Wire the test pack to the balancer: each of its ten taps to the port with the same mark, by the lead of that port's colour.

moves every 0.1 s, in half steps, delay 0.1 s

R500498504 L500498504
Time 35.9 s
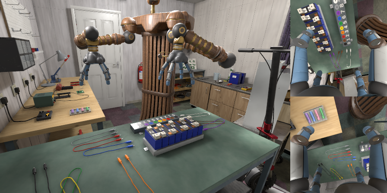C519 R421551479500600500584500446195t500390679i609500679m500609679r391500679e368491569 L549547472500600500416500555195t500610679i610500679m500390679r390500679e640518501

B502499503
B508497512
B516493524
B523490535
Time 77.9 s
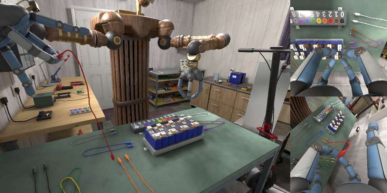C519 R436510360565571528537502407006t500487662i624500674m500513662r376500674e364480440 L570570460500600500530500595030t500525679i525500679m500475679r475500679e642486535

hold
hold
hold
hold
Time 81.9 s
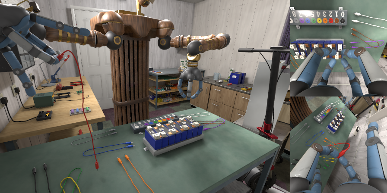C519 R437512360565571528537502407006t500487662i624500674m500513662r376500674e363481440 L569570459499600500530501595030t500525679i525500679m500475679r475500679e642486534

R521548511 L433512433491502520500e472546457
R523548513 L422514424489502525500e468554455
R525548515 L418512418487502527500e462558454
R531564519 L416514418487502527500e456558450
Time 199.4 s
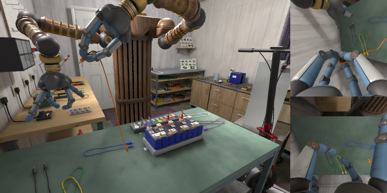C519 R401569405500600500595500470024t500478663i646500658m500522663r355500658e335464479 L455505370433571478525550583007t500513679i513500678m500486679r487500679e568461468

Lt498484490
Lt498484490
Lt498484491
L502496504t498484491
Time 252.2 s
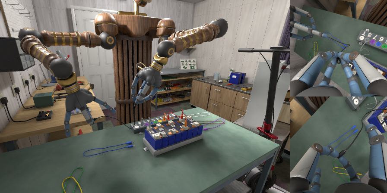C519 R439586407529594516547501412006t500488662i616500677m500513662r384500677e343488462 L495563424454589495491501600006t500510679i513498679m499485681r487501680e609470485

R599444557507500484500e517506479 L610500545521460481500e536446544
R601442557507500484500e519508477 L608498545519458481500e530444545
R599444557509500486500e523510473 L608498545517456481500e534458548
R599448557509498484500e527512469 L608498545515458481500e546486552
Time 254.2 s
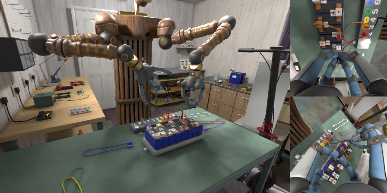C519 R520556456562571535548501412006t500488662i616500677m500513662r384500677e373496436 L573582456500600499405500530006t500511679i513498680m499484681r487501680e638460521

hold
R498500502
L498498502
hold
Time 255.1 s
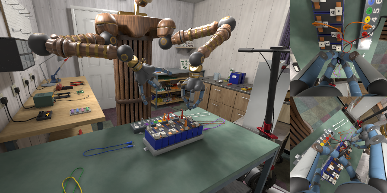C519 R520556455562571535548501412006t500488662i616500677m500513662r384500677e373497436 L573586456500600500405500530007t500511679i513498680m499485681r487501680e638463520

R500498502 L498526502e495518486
L498520502
L498514502
L500510504
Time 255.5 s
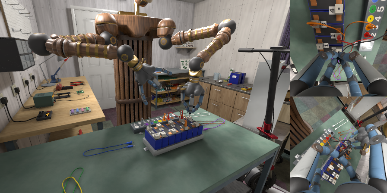C519 R521556455562571535548501412006t500488662i616500677m500513662r384500677e373496436 L573592456500600500405500531007t500511679i513498680m499485681r487501680e638467517

L500508502
L500510502t500485491i477502486m501526484r523499486
Lt500483489i474502483m501529481r525499483
L500510504t500481488i472502481m501531479r528499481
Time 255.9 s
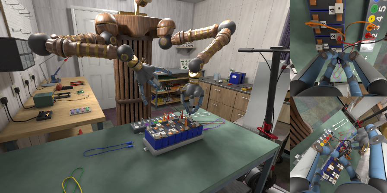C519 R520556455562571535548501412006t500488662i616500677m500513662r384500677e373496436 L573593456500600500405500531006t500511679i513498679m499485681r487501680e638468517

Lt500480487i471502480m501533478r529499480
hold
L500508504
L500502504
L500496504
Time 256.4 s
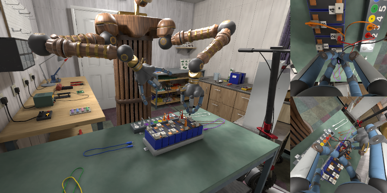C519 R520556455562571535548501412006t500488662i616500677m500513662r384500677e373497436 L573593456500600500405500531006t500510679i513498679m499485681r488501679e638468517

L502498502
L504502502t500483489i474502483m501529481r526499483
L504506502t500486492i478502487m501525485r521499487
L502510502t500484491i476502485m501527483r524499485
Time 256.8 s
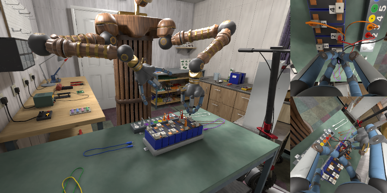C519 R521556455562571535548501412006t500488662i616500677m500513662r384500677e373497436 L574593456500600500405500531006t500510679i513498679m499485681r488501679e638468517

Lt500482489i473502482m501530481r526499482
L500504502t500480488i470502480m501533479r529499480
Lm501533478
hold
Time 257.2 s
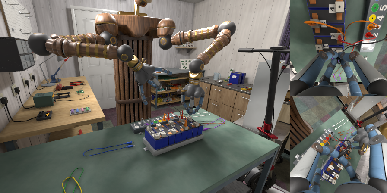C519 R520556455562571535548501412006t500488662i616500677m500513662r384500677e373497436 L574594456500600500405500531006t500510679i513498680m499485681r488501679e638469517

hold
L498506504
L496508506
L496512506
L496516506e496510490
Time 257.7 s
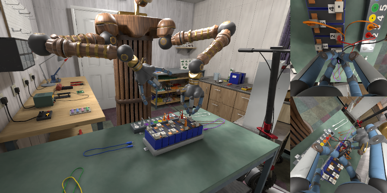C519 R520556455562571535548501412006t500488662i616500677m500513662r384500677e373497436 L573595456500600500405500530006t500510679i513498680m499485681r488501679e638469517

L498520504e496512490
L498526504
L498530504
L500530502
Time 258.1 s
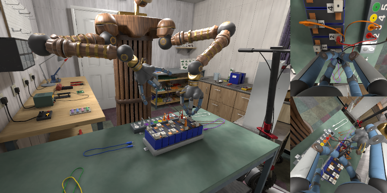C519 R520556456562571535548501412006t500488662i616500677m500513662r384500677e373497436 L573597457500600500405500531006t500510679i513498679m499485680r487502679e638470516

hold
L500530502
hold
hold
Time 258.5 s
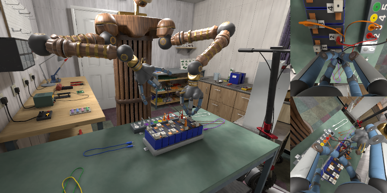C519 R520556456562571534548501412006t500488662i616500677m500513662r384500677e373497436 L573597457501600500405501531006t500510679i512498679m499485680r487502679e638471516

L500518504
L500508504
L500504502
L500500502
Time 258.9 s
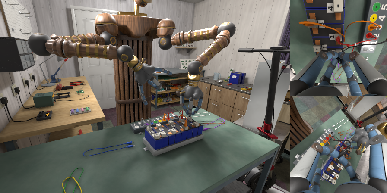C519 R520557455562571535548501412006t500488662i616500677m500513662r384500677e373497436 L573597457500600500405500531006t500511679i512498679m499485680r487502679e638471516

L500498504
L500496502
hold
Lt500485491i478502486m501525485r522498486
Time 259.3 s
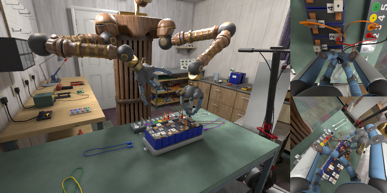C519 R521556455562571535548501412006t500488662i616500677m500513662r384500677e373497436 L573597457500600500405500531006t500511679i513498679m499485680r487502680e638471517

Lt500484490i476502485m501527483r524498484
Lt500482488i474502482m501530481r527498482
L498498502t500481488i473502482m501531480r528498481
L498502502t500489492i481502487m501522486r519498487e496500492
L498504502t500503497i498502495m501504494r502498495
Lt500513500i510502499m501492498r489498499
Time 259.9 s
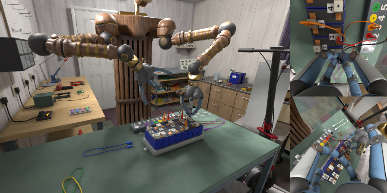C519 R521556455562571535548501412006t500488662i616500677m500513662r384500677e373496436 L573597457500600500405500531007t500511679i513498679m499485680r487502679e638470516

L498500504t500514501i512502501m501490499r488497500
L500482502t500513502i513502502m501489500r487497501
L500464502t500505500i507501501m501494500r493499501
L500456504t500500499i502500500m500498501r498500501
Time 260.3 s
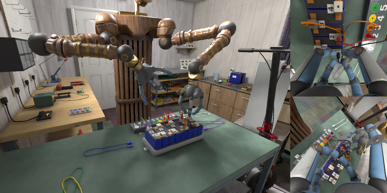C519 R521556455562571535548501412006t500488662i616500677m500513662r384500677e373496436 L573595457500600500405500530031t500526679i525500679m500475678r475499678e638470517

L500454504t500498500e498470508
L500438502r502501500e497456512
L498422502500498500500i499500500m500501500e497454516
L494426510498486506500e507464532
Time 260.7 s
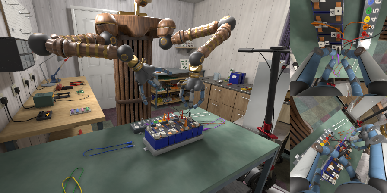C519 R521556455562571535548501412006t500488662i616500677m500513662r384500677e373497436 L573582457500600500405500530031t500525679i525500679m500474679r475500679e638461520

L489442519495470514500e518476547
L487462525493454522500e529496561
L487476527493444528500e537510572
L487484529495440530500
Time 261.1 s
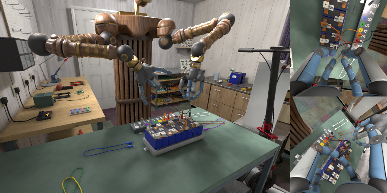C519 R520556455562571535548501412006t500488662i616500677m500513662r384500677e373497436 L570571460489599494401489504030t500525679i525500679m500475679r475500679e641454531

L485486531497440532500
L481486531502442536500
L481486531504444538500e532536581
L481488529506444538500e528534579
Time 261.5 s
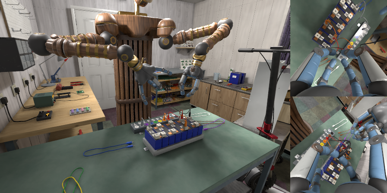C519 R521556455562571535548501412006t500488662i616500677m500513662r384500677e373497436 L566567466469594483415465461030t500525679i525500679m500475679r475500679e649459549

R500500504 L483488529510448538500e524538575
R510506510 L485490525509460532500e513526553
R523510517 L489492519507470524500e493468518
R527514519 L489494517507474522500e484432503
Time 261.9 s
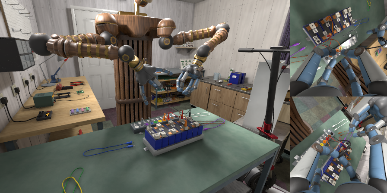C519 R522557457562571535548501412006t500488662i616500677m500513662r384500677e374497436 L562565471454585474445450433030t500525679i525500679m500475679r475500679e653465565

R529516519 L491492514509474522500e486446503
R543530528 L487490519511468529500e497482522
R560546537 L485488525516464535500e506508538
R562556539 L489492523513470529500e508518534
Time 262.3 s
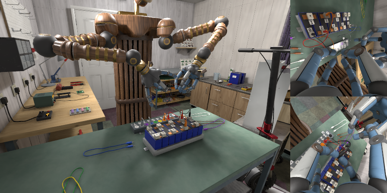C519 R531563462562571535548501412006t500488662i616500677m500513662r384500677e383498431 L559563474444577468474448419030t500525679i525500679m500475679r475500679e650453567

R558554535 L493494514509480522500e507518522
R554540532 L492496508505490512500e504514510
R551522530
R543496526
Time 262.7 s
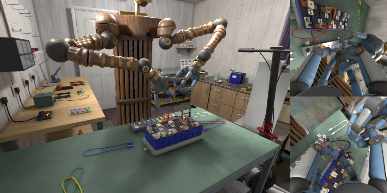C519 R545574470561571535548501412006t500488662i616500677m500513662r384500677e399503426 L558562477439571465492450414030t500525679i525500679m500475679r475500679e651454573

R537474522500500500500
R531464521
R527466519
R515478511
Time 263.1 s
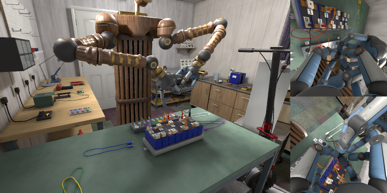C519 R553569474561571535548501413006t500488662i616500677m500513662r384500677e410503423 L558562477438571465492450414030t500525679i525500679m500475679r475500679e651455573

hold
R496498500500500498500
Lr500499500
hold
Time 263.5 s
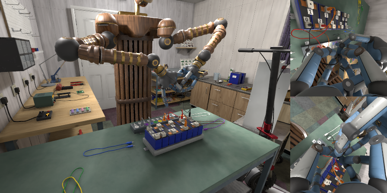C519 R555567475561571535549501413006t500488662i616500677m500513662r384500677e412502423 L558562477438571465492450414030t500525679i525500679m500475679r475501679e651455573

hold
R496498502
L496500502
L494498502
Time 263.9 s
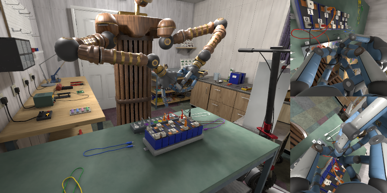C519 R554567475562571535549501413006t500488662i616500677m500513662r384500677e412502423 L558562477438571465492450414030t500525679i525500679m500475679r475500679e651455573

R496498502 Lr500499500
hold
hold
hold
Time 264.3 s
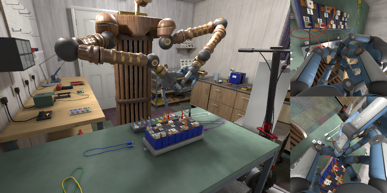C519 R554567475562571535549501413006t500488662i616500677m500513662r384500677e411502423 L557561477438571465491450414030t500525679i525500679m500475679r475500679e651454573

Lt500495500i495500500m500506500r505500500
hold
L496500502t500495500i495500500m500506500r505500500
Lt500494500i495500500m500506500r506500500
Lt500494500i495500500m500506500r506499500
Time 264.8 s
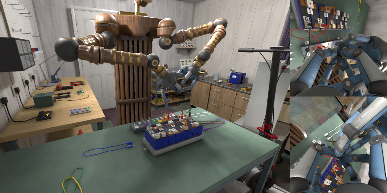C519 R554567475562571535549501413006t500488662i616500677m500513662r384500677e411502423 L557561477438571465492450414020t500520679i520500679m500480679r478501680e651454573

Lt500494499i495500500m500506499r507499499
Lt500493499i494500500m500507499r508499499
Lt500493499i499500499m500506499r509499498
Lt500499499i500500499m500501499r509499498
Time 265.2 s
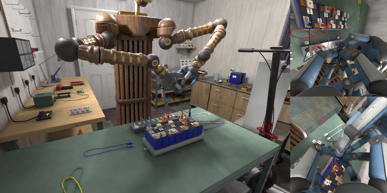C519 R554567475562571535549501413006t500488662i616500677m500513662r384500677e412502423 L557561477438570465492450414010t500515680i516500680m500486680r482501681e651455573

Lr510499498
Lr510499497
Lt500495498i496500498m500506498r508499496
Lt500488494i485500492m500517491r517498489
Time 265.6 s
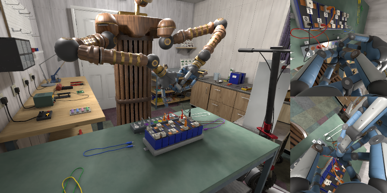C519 R554567475562571535549501413006t500488663i616500677m501513662r384500677e412502423 L557561477438570465492450414010t500515679i517500679m500485679r487501681e651455574

Lt500481490i475500485m500526484r526498482
Lt500479487i472500482m500529480r529498480
Lr527498481
Lt500481488m501529481
Li474501483
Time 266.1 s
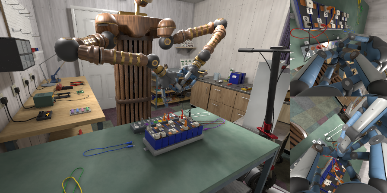C519 R554567475562571535549501413006t500488663i616500677m501514662r384500677e412502423 L557561477438570465492450414006t500513679i515500678m500487679r489501679e651455573

Lm501528481
R496496500 L498502500
R498496496e504494500 L500502496 B498500500
R502496492e504490498 L504500490 B495500500
R503496488e504494498 L505500488 B492499500
R503496486e506504500 L507500486 B489499500
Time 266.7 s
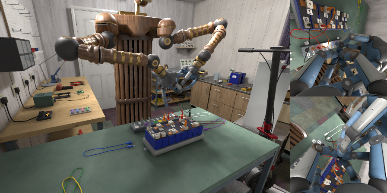C519 R555567475562571535549501413006t500488663i616500677m501514662r384500677e412501423 L558561476438570465492450414006t500513679i515500678m500487679r489501679e651455574

R505496482 L507500482i474501482m502529480r526497482 B487498500
R507496480 L509500478 B487498500
R507496476 L509500476 B486498500
R509498474 L511502473 B486499500
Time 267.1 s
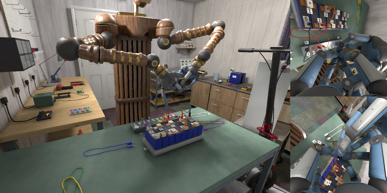C519 R554567476562571535549501413006t500488663i616500677m501514663r384500677e410502428 L557561477438570465492450414006t500513679i515500678m500487679r489501679e649458577

R509498478 L511502475 B486499501
R507496482 L511500479 B488499501
R505496484 L507500482 B489498500
R503496486 L505500484t501481488m503528480r525497483 B491499500
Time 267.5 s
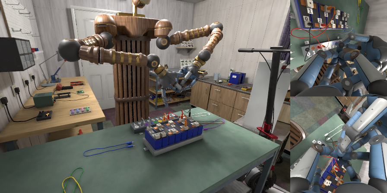C519 R555567476561571535549501413006t500488663i616500677m501514663r384500677e409503433 L558561477438570465492450414006t500513679i515500678m500487679r489501679e647461581

R499496488 L503502488 B494499500
R500496494 L502502494 B497500500
hold
hold
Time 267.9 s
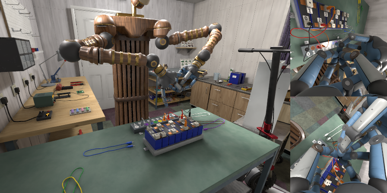C519 R554567476561571535549501413006t500488663i616500677m501514663r384500677e409504436 L557561477438570465492450414006t500513679i515500678m500487679r489501679e646462582

hold
hold
hold
Rt500506495m500490493 Lt501481488i473501482m504529480r524496484
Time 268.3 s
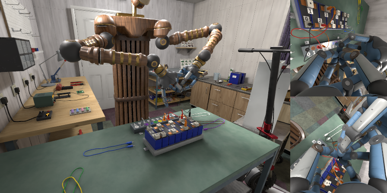C519 R555567476561571535549501413006t500488663i616500677m501514663r384500677e409504436 L558561477438570465492450414006t500513679i515500678m500487679r489501679e646462583

Rt500501499m500498499
Rt500499500m500501500
Rt500499500m500501500 Lt501481488
Rt500498499m500502499 Lt501481488
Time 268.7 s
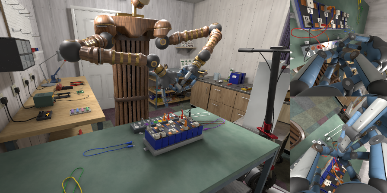C519 R555567476562571535549501413008t500487663i616500677m501515664r384500677e409504436 L558561477438570465492450414006t500513679i515500678m500487679r489501679e646462583

Rt500498499m500502499 Lt501481488
Rt500492499i510500495m500507499r490500495 Lt501481488
Rt500491499i517500490m500508499r483500490 Lt501481488r523496485
Rt500492499i521500487m500508499r479500487 Lt501482488i475501483m504527481r522496486
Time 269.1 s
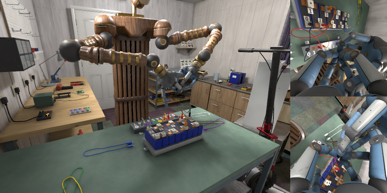C519 R555567476562571535549501413018t500481663i621500675m500519663r379500675e409504436 L558562477438571465492450414006t500513679i515500678m500487679r489501679e646462582

Rt500498500i520500486m500503500r481500487 Lt501486492i481501488m504522486r515496491
R496500500t500501501i520500486m500499501r486500490 Lt501484491i478501486m504524484r518496489
R490502498i520500485r492500493 Lt502483489i474501483m503527482r520497487
R486504497i520500484r496500496 Lt502481488i472501481m503530479r523497485
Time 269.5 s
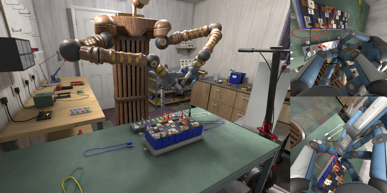C519 R554568475561571535549501413027t500477663i631500669m500524663r357500660e409504436 L558561477439571465491450414006t500513679i515500678m501487679r489500679e645461582

R484506495i520500483r498500498 Lt502481488
R480512491i520500481m500499500r495500496 Lt502481488
R469524487i518500482r495500496 Lt502481488
R457524482i516500484r496500496e459524514 Lt502481488r522497486
